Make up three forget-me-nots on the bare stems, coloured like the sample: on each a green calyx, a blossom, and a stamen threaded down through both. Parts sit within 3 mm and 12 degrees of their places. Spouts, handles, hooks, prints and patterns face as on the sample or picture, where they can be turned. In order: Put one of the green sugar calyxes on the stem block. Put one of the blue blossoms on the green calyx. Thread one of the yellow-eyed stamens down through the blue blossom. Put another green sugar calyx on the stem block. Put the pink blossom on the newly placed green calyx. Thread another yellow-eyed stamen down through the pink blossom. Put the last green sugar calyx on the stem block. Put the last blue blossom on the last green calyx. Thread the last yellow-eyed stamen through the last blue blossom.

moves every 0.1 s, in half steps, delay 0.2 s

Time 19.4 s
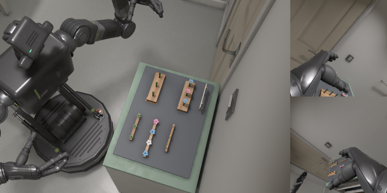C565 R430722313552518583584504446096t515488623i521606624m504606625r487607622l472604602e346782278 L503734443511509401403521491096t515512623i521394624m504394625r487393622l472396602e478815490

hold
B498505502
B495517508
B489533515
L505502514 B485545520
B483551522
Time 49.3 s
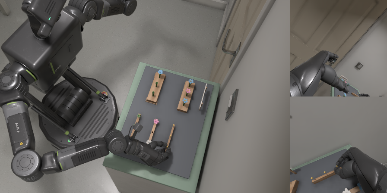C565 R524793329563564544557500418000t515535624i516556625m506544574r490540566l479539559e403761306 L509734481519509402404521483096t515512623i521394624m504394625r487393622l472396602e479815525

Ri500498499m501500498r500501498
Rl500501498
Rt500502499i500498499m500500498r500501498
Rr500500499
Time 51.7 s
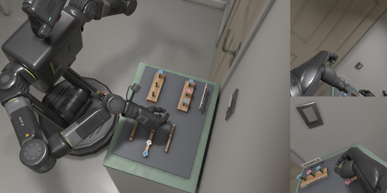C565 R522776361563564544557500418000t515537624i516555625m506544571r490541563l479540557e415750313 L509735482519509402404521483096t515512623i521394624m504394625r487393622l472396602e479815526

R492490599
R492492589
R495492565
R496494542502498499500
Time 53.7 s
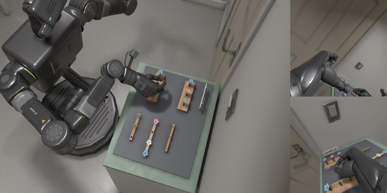C565 R520773391563563545558501418000t515537624i516555625m506544571r490541563l479540557e431746326 L509735482519509402404521483096t515512623i521394624m504394625r487393622l472396602e479814526

R483498456
R487498468
R493498483
hold
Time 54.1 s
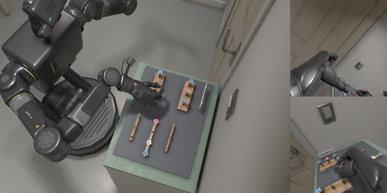C565 R518773383563563545558501418000t515537624i516555625m506544571r490541563l479540557e425747320 L508734481519509402404521483096t515512623i521394624m504394625r487393622l472396602e479814526

hold
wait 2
R489498508
R478498518e503486508
R461498538e508484511
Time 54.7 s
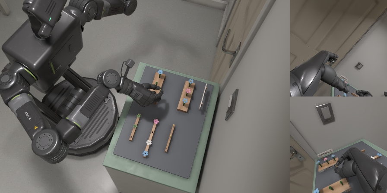C565 R517773382563563545558501418000t515537624i516555625m506544571r490541563l479540557e424747319 L509735482519509402404521483096t515512623i521394624m504394625r487393622l472396602e479815526

R445498554
R435500564
R435496564
R449498549
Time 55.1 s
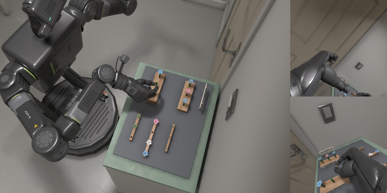C565 R511774388563563545558501418000t515537624i516555625m506544571r490541563l479540557e425745320 L509735481519509402404521483096t515512623i521394624m504394625r487393622l472396602e479815526

R464498533
R483498514
hold
R499498498500500500500
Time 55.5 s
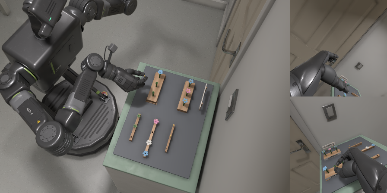C565 R501773398563563545558501418000t515537624i516555625m506544571r490541563l479540557e428743324 L508734482519509402404521483096t515512623i521394624m504394625r487393622l472396602e479814526

R499498498
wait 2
R498498501496500505500
R501498504491498511500
R503498508484496519500
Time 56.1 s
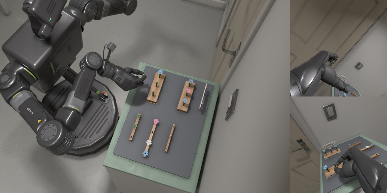C565 R501773399563563545558501418000t515537624i516555625m506544571r490541563l479540557e429742325 L508734482519509402404521483096t515512623i521394624m504394625r487393622l472396602e479814526

R506498508479496525500
R505498511477496529500
R507498513477496529500
R507500513477494529500
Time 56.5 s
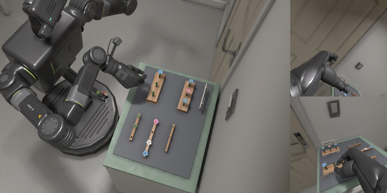C565 R501774400553576538559500419000t515537624i516555625m506544571r490541563l479540557e431738328 L508734482519509402404521483096t515512623i521394624m504394625r487393622l472396602e479814526

R505500511477494529500
R505500511478494531500
R505498514477496529500
R507500513477496529500
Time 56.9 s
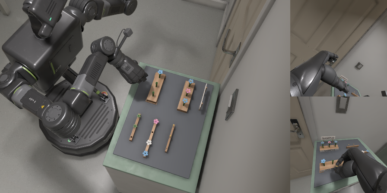C565 R502775402535590527562499422000t515537624i516555625m506544571r490541563l479540557e435732336 L509735482519509402404521483096t515512623i521394624m504394625r487393622l472396602e479814526

R507500513478496528500
R504500509482496523500
R503500508487496517500
R500498503491498509500
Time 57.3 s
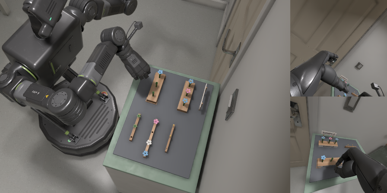C565 R503775404516598514565500424000t515537624i516555625m506544571r490541563l479540557e439728346 L509735482519509402404521483096t515512623i521394624m504394625r487393622l472396602e479814526

hold
hold
hold
hold
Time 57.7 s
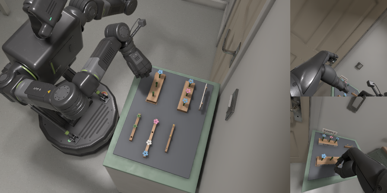C565 R503775405511599509566500425000t515537624i516555625m506544571r490541563l479540557e441727351 L508734481519509402404521483096t515512623i521394624m504394625r487393622l472396602e479814526

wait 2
R504498499507500495500
R509496499512500489500
R514494500519500482500
R518494502524500475500
R521494502527500473500
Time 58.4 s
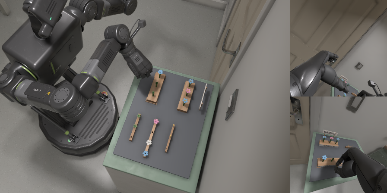C565 R504775405515598514566500424000t515537624i516555625m506544571r490541563l479540557e441728349 L509735482519509402404521483096t515512623i521394624m504394625r487393622l472396602e479814526

R521496502529500472500
R523494501529500472500
R526496501529500472500
R526496501527500473500
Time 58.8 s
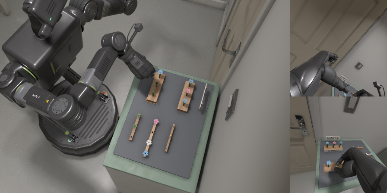C565 R509774407532590531566503425000t515537624i516555625m506544571r490541563l479540557e439732343 L508734482519509402404521483096t515512623i521394624m504394625r487393622l472396602e479814526

R527498503529500472500
R526500501529500472500
R521502502527498473500
R516506501519500482500
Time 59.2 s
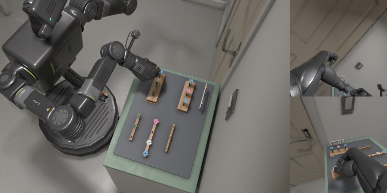C565 R516773408547575546566505425000t515537624i516555625m506544571r490541563l479540557e438739336 L508734482519509402404521483096t515512623i521394624m504394625r487393622l472396602e479814526

R508508501512500489500
R503510500
R499512498
R499510498
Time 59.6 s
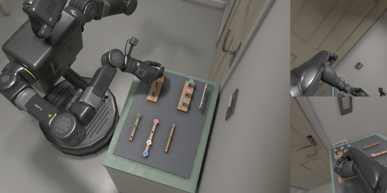C565 R519774409554564555567506426000t515537624i516555625m506544571r490541563l479540557e437746333 L509734481519509402404521483096t515512623i521394624m504394625r487393622l472396602e479814526

R499510498
R497512500
R497516500
R497522500
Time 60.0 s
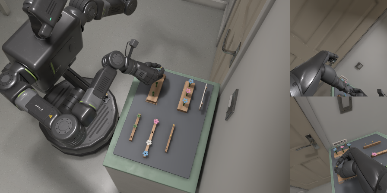C565 R519776409554564555567506426000t515537624i516555625m506544571r490541563l479540557e438748332 L509734482519509402404521483096t515512623i521394624m504394625r487393622l472396602e479814526

R497526500
R497526500e502510499
R499520498e502504503
R499512498
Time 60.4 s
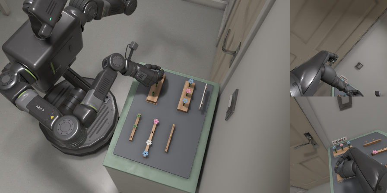C565 R519781409554564555567506426000t515537624i516555625m506544571r490541563l479540557e438750332 L509735482519509402404521483096t515512623i521394624m504394625r487393622l472396602e479814526

Ri500499500
Rt500501500
Rt500499500i500501500
Rt500498500
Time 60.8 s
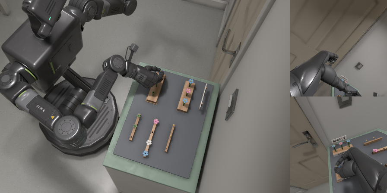C565 R519784409554564555567506426000t515537624i516555625m506544571r490541563l479540557e438751332 L508735482519509402404521483096t515512623i521394624m504394625r487393622l472396602e479815525

Rt500497500i500502500
Rt500497500i499503500
Ri499504500m500500501r500500501l500500501
Ri499504500m500500502r500500502
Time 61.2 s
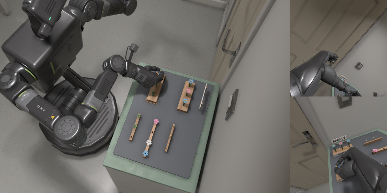C565 R519783409554564555567506426000t515534624i516556625m506544571r490541563l479540557e438751332 L509735482519509402404521483096t515512623i521394624m504394625r487393622l472396602e479814525

Rt500499500m500500502
Ri500502500m500500502l500500501
Rr500500501
hold
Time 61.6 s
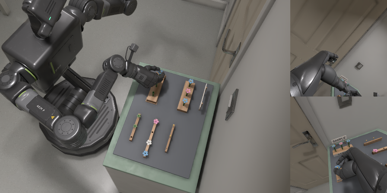C565 R519783409554564555567506426004t515533624i516560625m506544573r490541565l478540558e438751332 L509734482519509402404521483096t515512623i521394624m504394625r487393622l472396602e479814525

Rl501499501
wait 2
R493490493
R485482486t500497500i499504500
R476476470499498498500t500494500i499507500
R470480458499496498500
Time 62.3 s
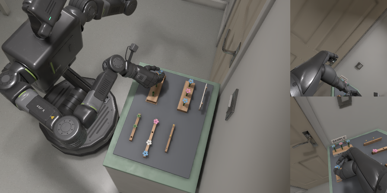C565 R519783408554564555567506426005t515532624i516561625m506544574r490541566l479539560e438751332 L509735482519509402404521483096t515512623i521394624m504394625r487393622l472396602e479814525

R464490432497492500500
R458500417494488499500
R455508402494486499500
R452510402494486499500
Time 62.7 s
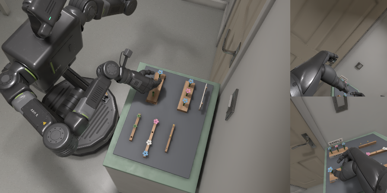C565 R513780399553564556570505429013t515527624i515567625m506544574r490541566l479539560e431750325 L509735482519509402404521483096t515512623i521394624m504394625r487393622l472396602e479814525

R453514401494486499500
R453516403494488499500e392510445
R453520401494486499500
R455518402494486499500
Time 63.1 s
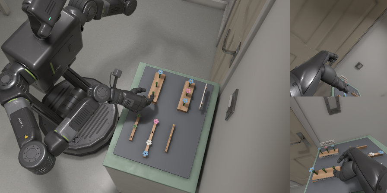C565 R504782380548566558576501435014t515527624i515567625m506544574r490541566l479539560e412753311 L508734481519509402404521483096t515512623i521394624m504394625r487393622l472396602e479815525

R453522401494484499500
R454524405494484499500
R459524411493486497500e410504488
R463520421494488499500
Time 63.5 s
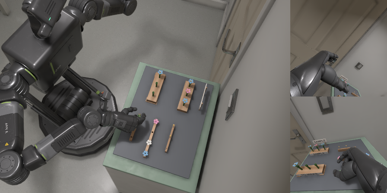C565 R495787361543568560582499443014t515527624i515567625m506544574r490541566l479539560e391755303 L508734482519509402404521483096t515512623i521394624m504394625r487393622l472396602e479815525

R473514441496492498500
R482508461497494500500
R492504481
hold
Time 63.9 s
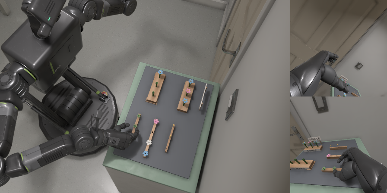C565 R489791348540569561586496449014t515527624i515567625m506544574r490541566l479539560e376756301 L508734481519509402404521483096t515512623i521394624m504394625r487393622l472396602e479815525

R500500500
hold
hold
hold
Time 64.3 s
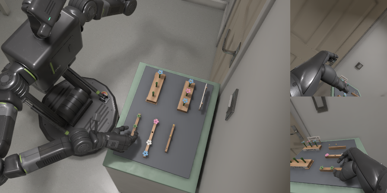C565 R489791346539569561586496450014t515527624i515567625m506544574r490541566l479539560e375756301 L508734481519509402404521483096t515512623i521394624m504394625r487393622l472396602e479815525

hold
hold
hold
R500500500
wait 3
R501504504t500504500i500498500
R505512511t500502500i500499500
R510518517t500502500m500500499r500500499l500500499
R512520521500498500500t500501500i500497500m500500501r500499500l500501500
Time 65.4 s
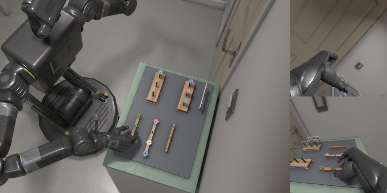C565 R489791347539569560586496449013t515527624i515567625m506544574r490541566l479539560e375757301 L508734481519509402404521483096t515512623i521394624m504394625r487393622l472396602e479815525

R511520519i500499500m500500499l500500499
R509516516t500501500m500500501r500500501l500500501
R506508508t500501500i500499500m499500500l500499500
R501502504i500499500m500500499r500501499l500500499
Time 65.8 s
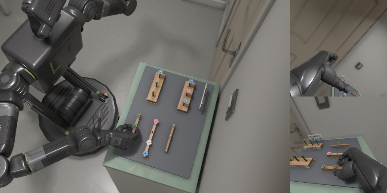C565 R491795350538570561587496450009t515530624i515565625m506544574r490540566l479539559e379758301 L508734481519509402404521483096t515512623i521394624m504394625r487393622l472396602e479815525

Ri500499500m500500501r500501500l501500500
Rt500501500m500500499r500500499
Rt500502500i500499500m500500501r500500501l500500501
Rt500505500i500496500
